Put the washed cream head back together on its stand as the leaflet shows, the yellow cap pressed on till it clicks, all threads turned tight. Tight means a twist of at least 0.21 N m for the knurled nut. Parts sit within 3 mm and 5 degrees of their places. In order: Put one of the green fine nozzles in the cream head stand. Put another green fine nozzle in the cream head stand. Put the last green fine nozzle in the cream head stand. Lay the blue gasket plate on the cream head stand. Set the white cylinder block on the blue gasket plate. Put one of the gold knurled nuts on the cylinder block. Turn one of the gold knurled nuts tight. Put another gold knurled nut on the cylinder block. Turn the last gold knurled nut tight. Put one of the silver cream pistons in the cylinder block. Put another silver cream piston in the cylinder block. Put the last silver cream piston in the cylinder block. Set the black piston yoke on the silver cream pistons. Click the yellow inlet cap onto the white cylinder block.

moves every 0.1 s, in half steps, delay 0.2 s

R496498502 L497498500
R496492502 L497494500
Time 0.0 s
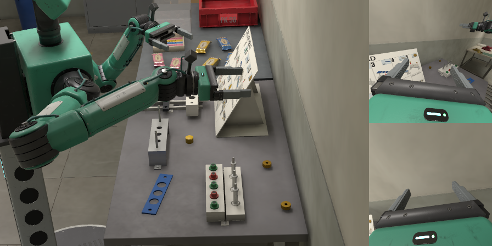C530 R536683618599508510510506401110e403691563 L489715766570507429428504430110e401783838

R497480500e503484500 L496482502e500484500
R497466500e503470500 L496468502e498468499
R496454502e503458500 L496454502e500456500
R496446502e502450501 L497446500e507452500
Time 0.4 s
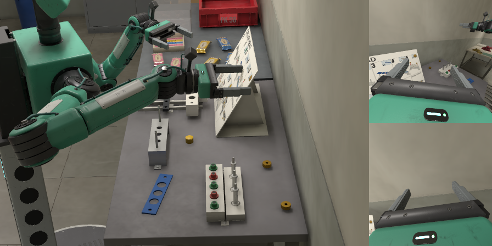C530 R536679618599508510510506401110e403687563 L488711766570507429428504430110e401779838

R497446500e502450501 L499446502e507452500
R497450500e502454501 L499450502e504454501
R496454502e503458500 L496456502e500458500
R496458502e503462500 L494460501e497460500
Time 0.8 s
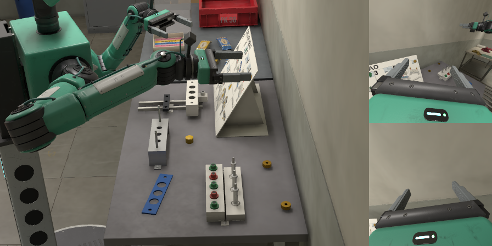C530 R536669618599508510510506401110e403677564 L489700766570507429429504430110e403769839

R496458502e503462500 L496460502e497460500
R496456502e503460500 L497458500e500460500
R497456500e503460500 L497458500e498460499
R497464500e504464498 L497464500e494462498
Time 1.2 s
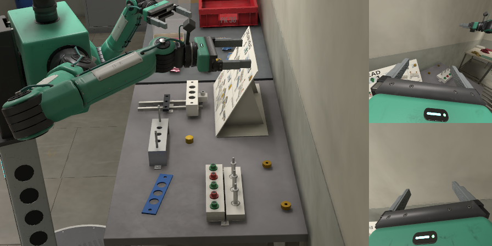C530 R536660618599508510510506401110e403668564 L488691766570507429429504430110e402760839

R496474502e504474498 L496476502e490472497
Re504488498
hold
L499498502
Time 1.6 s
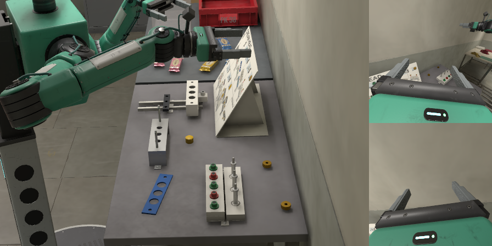C530 R535655618599508510510506401110e403663563 L488686766570507429429504430110e401754838

R497496500
L497496500
B500499498
B498494489
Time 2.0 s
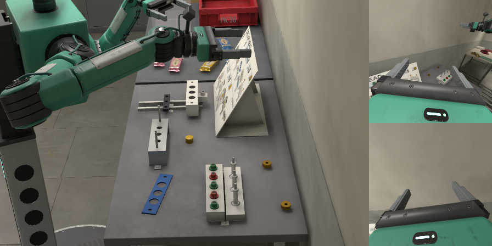C530 R536655618599508510510506401110e403663563 L489687766570507429429504430110e401754838

B496485474
B493476458
B491468445
B489463435
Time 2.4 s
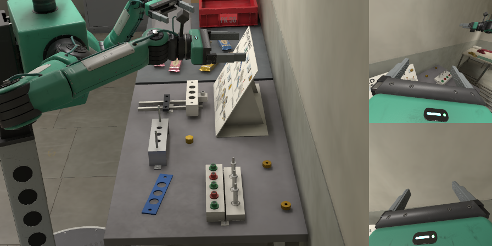C530 R529654603600508503503506400110e393663556 L493687754565507424424504435110e410754830

B488461430
B488461430
B489464436
B491469445
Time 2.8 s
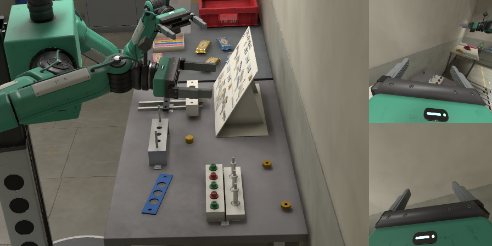C530 R505655555598508484483506402110e362663538 L499686710548507413412504452110e434754803

B493476457
B496485473
B498494488
hold
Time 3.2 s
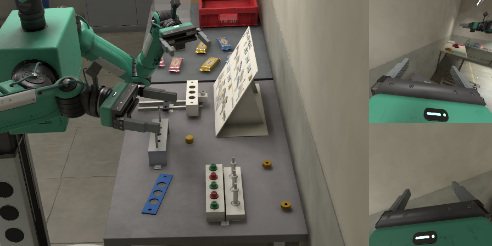C530 R484655528595508471471507405110e341663530 L499686682537507407407504464110e446754784

hold
hold
hold
hold
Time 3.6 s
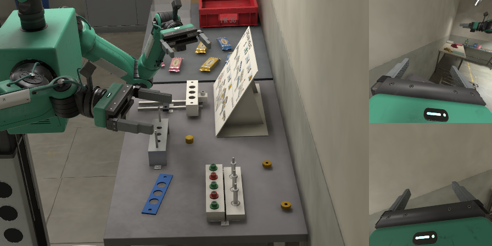C530 R484655529595508471470506405110e341663530 L499687683536507407407504464110e447754783

hold
hold
hold
hold
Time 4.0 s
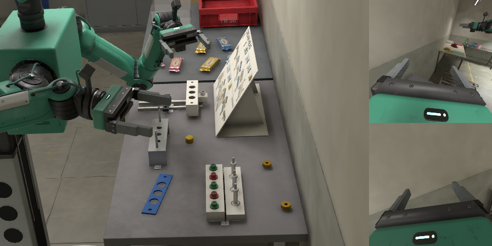C530 R484655528595508471470506405110e340663530 L499686682536507407407504464110e447754783

L497500500500500500460
L502514497504502501460
L509534494509504504460
L514564491515508506500
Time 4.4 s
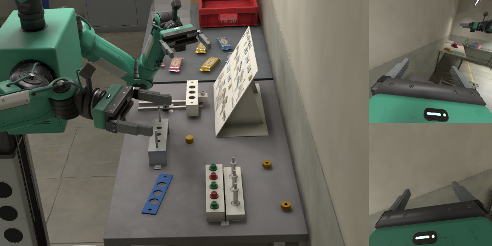C530 R484655528595508471470506405110e340663530 L499688682536508407407504464110e447754783

L515588489519510508500
L515600489523510509460
L515606489523510509460
L515608489524510508474
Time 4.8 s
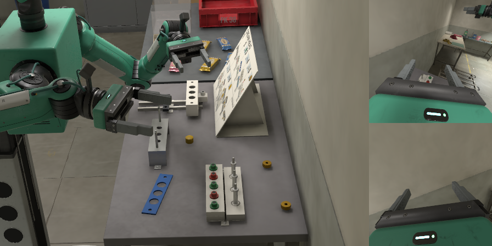C530 R484655528595508471470506405110e340663530 L503702680530520407405503470067e446755785

L514606488524510508500
L514606491524510508500e500506490
L514606491523510506500
L513606489524510505500
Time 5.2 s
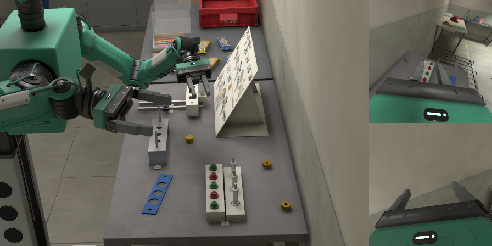C530 R484655528595508471470506405110e340663530 L507728676520540410402502479034e444756785

L514608491525510506500
L514606491525510506500
L514606488524510505500
L512602487525510503500
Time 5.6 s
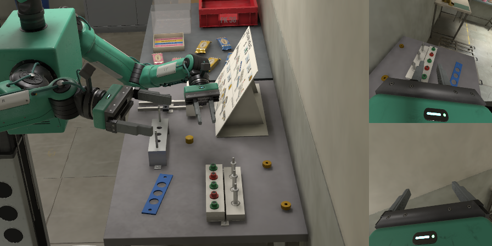C530 R484655528595508471470506405110e340663530 L511752674511556418401500487034e445756782

L511598488525510503500
L507580490519508501500
L503556492514506501500
L501528496
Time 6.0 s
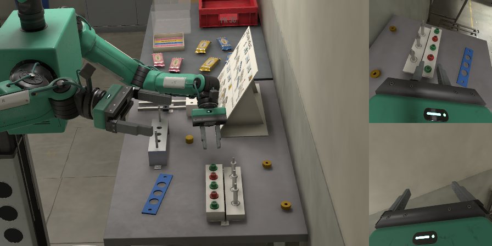C530 R484655528595508471470506405110e340663530 L513772671504568427400499494034e449756777

hold
hold
hold
hold
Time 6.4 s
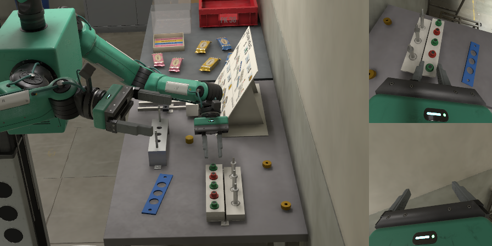C530 R484655528595508471470506405110e340663530 L514776670503571430400499495034e450756775

L498498503
L498496503
L498496503
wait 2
L498516496e494510488
L496534492
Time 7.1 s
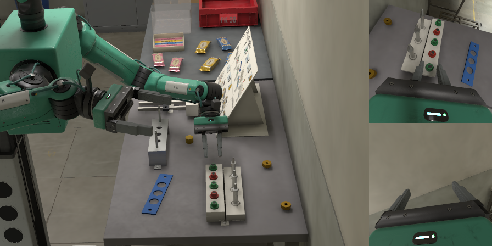C530 R484655528595508471470506405110e340663530 L513776670503571430400499495034e450756776

L495536489
L497526490
hold
L497502500
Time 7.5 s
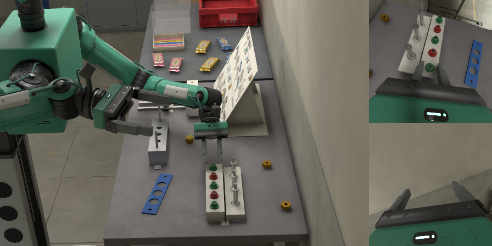C530 R484655528595508471470506405110e340663530 L513782668503571430400499495034e448759773

hold
hold
L499498502500500500466
hold
hold
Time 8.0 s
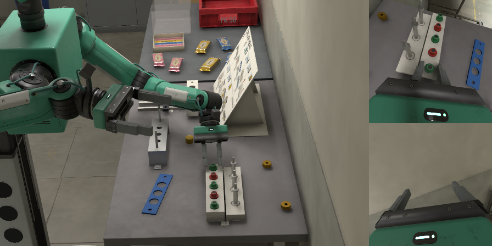C530 R484655528595508471470506405110e340663530 L513783668503571430400499495034e448759773

hold
L499494502
L499478502
L498458503
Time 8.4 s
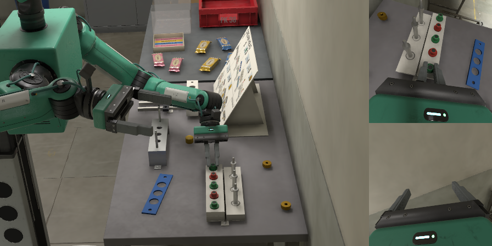C530 R484655528595508471470506405110e340663530 L513783668503571430400499495016e448759773

L494448508
L486450519
L468456541
L452464564
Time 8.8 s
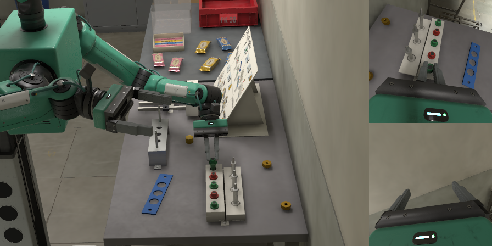C530 R484655528595508471470506405110e340663530 L513775668503571430400500495016e450756775

L440470580
L434476585e443492580
L431480589e434488581
L430484590
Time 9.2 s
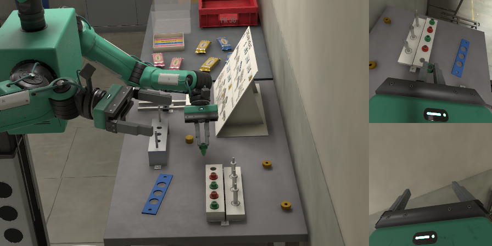C530 R484655528595508471470506405110e340663530 L502768682504571430400500495016e440754791

L430486590
L430488590
L430490590
L430494590
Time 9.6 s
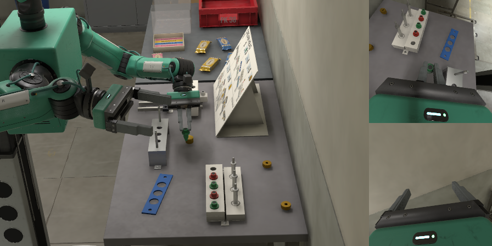C530 R484655528595508471470506405110e340663530 L488764701504571430400500495016e424748810

L430498590
L435504584
L450514565
L468522541
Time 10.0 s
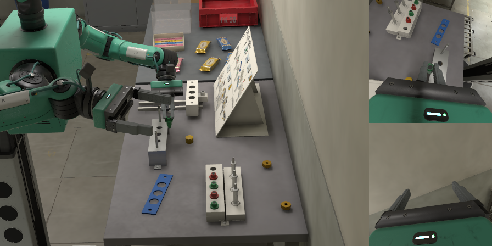C530 R484655528595508471470506405110e341663530 L473763720504571430400500495016e405732827

L484516518
L495506506
hold
hold
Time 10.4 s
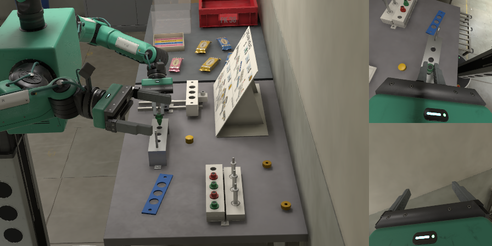C530 R484655528595508471470506405110e341663529 L467767727503571430400500495016e399726831

hold
hold
hold
L497500500
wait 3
L497502500
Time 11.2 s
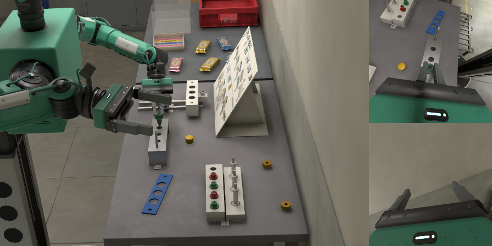C530 R484655528595508471470506405110e341663530 L467767727503571430400500495016e399726831

L496506502
L496510502
L496514502
L497518500498500499500
L499522502
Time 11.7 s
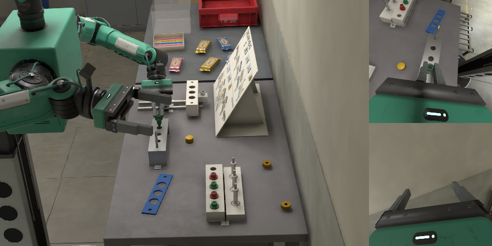C530 R484655528595508471470506405110e341663530 L467769727503571430400500495016e399726831

L499526502
L497526500
L497522500
L497518500
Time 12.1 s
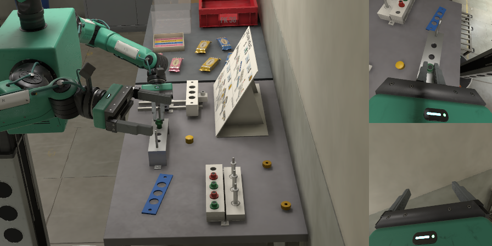C530 R484655528595508471470506405110e341663530 L467774727503570429400500495016e398729830

hold
L500502500
hold
hold
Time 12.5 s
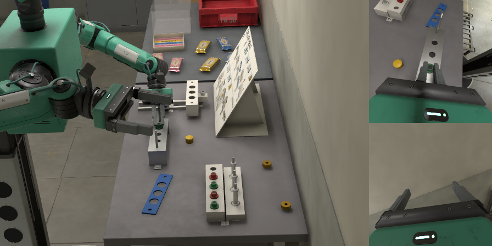C530 R484655528595508471470506405110e341663530 L467777727503570429400500495016e397730829

R503506520500496503460 L499500502500500500540
R508516540501490506460 L499500502500500500540
R514538559501484508460 L499500502500500500540
R516558573501480508460 L497498500500500500540
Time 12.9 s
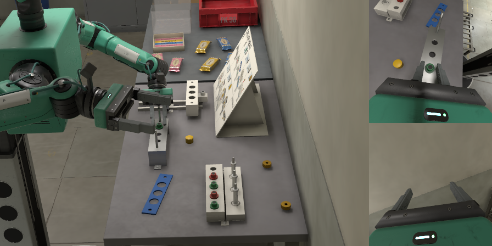C530 R485657532596510474473506404078e342662529 L467777727503570429400500495052e397730829

R519570580500478510464e526516481 L497498500500500500531
R519574583501476513500e534514480 L499494502
R519578583501474513500e541514480 L499476509500498500500
R518580582501474513500 L502452518500492500500
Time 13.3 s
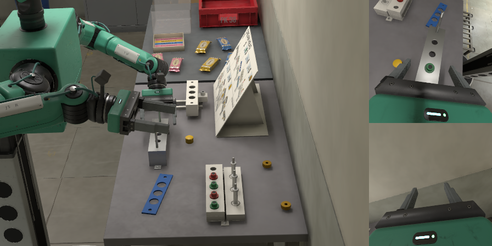C530 R490671548598517489488505401069e347664526 L467777728503571429400500495102e397730829

R516580581499476512500 L513430527498476499500
R516580581499476512500 L528416533494460498500
R516580581499476512500 L549422545493452500500
R517582579498476513500 L570438557494450498500
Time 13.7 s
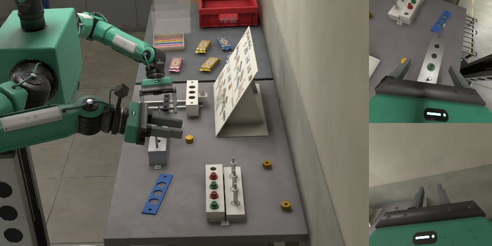C530 R494688566596526507506504400034e357667521 L470764733515569430402500479102e395716835

R517582579496476512500 L585460566494448495500
R517582579496476512500 L592480571494446495500
R514582579496476512500 L594492575494446495500
R514580577495476511500 L593500577495448496500e496532495
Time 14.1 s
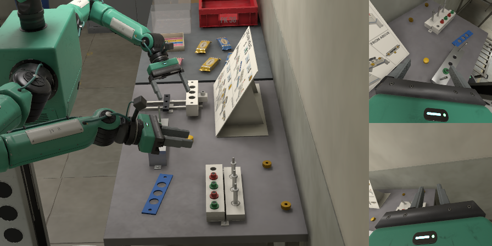C530 R498706582591534523523504403034e373673517 L487754746542566437417500444102e394700839

R513580578495474511500 L594506578496448495500
R514580577495476511500 L588512573497448493500
R514582577495476511500 L570516560497456493500
R516582578495476511500 L549518545498468496500
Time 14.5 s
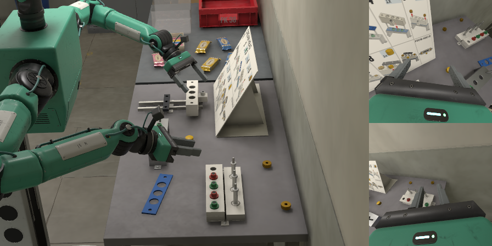C530 R501724599583543537540503408034e390685515 L507755762565562455444499417102e394711837

R515580575493476510500e583566515 L525510523500484497500
R513582574493476510500 L507502507501494498500
R513580574491476509500 L497500500
R512582575490476510500
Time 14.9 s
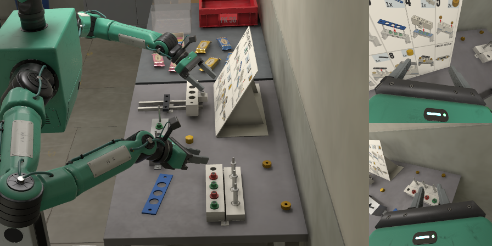C530 R505742615571551548555502417034e407699518 L514758768572560465456500410102e393720834

R513582574491476509500
R515582572491476509500
R514582569491476509500
R512580565490478507500
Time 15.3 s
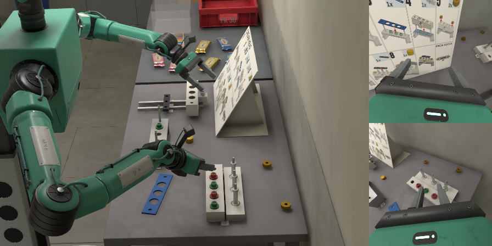C530 R509760631558558557569501428034e424711526 L514758768572560465456500410102e393721834

R510566551492482504500e562516537
R507548535495486504500e552500530
R504524515496492502500e529492514
hold
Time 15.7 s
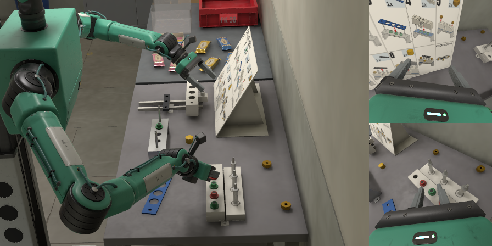C530 R511774642547564561579500438034e437715533 L514758768572560465456500410102e393720834

hold
hold
hold
hold
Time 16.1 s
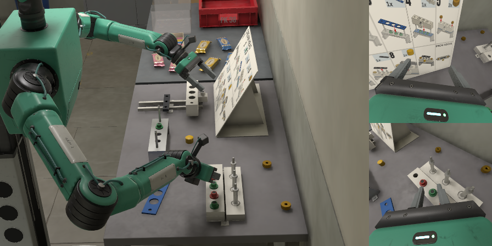C530 R511776643546565561579500439034e438714534 L514758768572560465456500410102e393720834

R498498499 L498498499
R497496498
L498496499
hold
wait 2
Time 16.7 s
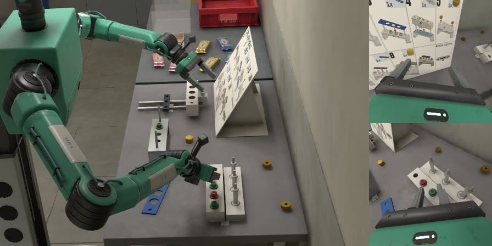C530 R511775643546565561579500439034e438714534 L514758768572560465456500410102e393721834

R502520501502502501500e510502507
R505540504e518504513
R506542505499502502500e524500515
R505530506e522500514
R502516504500500500500e513500509
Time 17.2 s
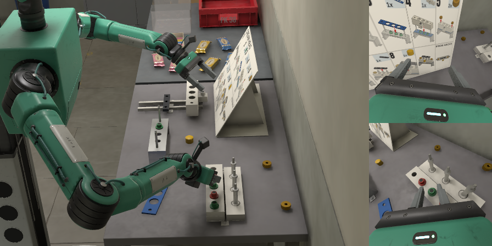C530 R512781643546565561579501438034e441715536 L514758768572560465456500410102e393721834

Re506500505
hold
hold
R497498500500500500466 L498498499
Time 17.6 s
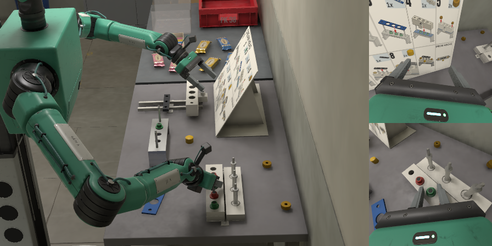C530 R513784644546565560579501438034e442715537 L514758768572560465456500410102e393721834

R497498500
hold
R498498499
R498494499
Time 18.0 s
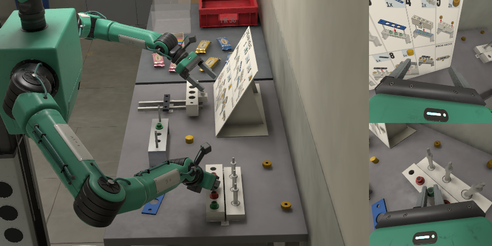C530 R513784644546565560579501438016e442715537 L514758768572560465456500410102e393721834

R498478499
R497460500
R493450507500502500500
R486450519500504500500
